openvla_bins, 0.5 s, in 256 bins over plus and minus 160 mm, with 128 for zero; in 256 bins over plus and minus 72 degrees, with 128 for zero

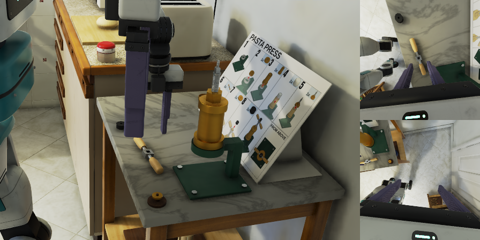R -61 -22 661, -8 89 46, 3 46 -89, 128. L -71 22 1190, -8 88 46, 97 -4 25, 48. Base. Camera 658, 8 -89 -45

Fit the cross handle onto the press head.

128 128 128 128 128 128 255 120 153 148 129 114 121 96 128 128 128
